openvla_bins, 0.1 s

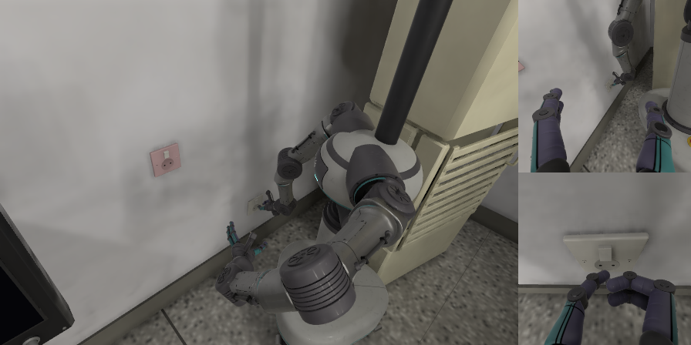R 6 146 1296, -61 10 79, 69 -42 59, 0, tips 0 0 96, 8 7 72, -8 7 72. L -29 158 747, 10 -37 92, 87 47 9, 83, tips 0 50 96, 8 -49 97, -8 -49 97. Camera 1212, 5 -79 -62

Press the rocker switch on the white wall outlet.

126 127 130 128 128 128 0 128 128 128 128 128 128 128 128 128 128 128 128 128 128 128 255 128 128 128 128 128 128 128 128 128
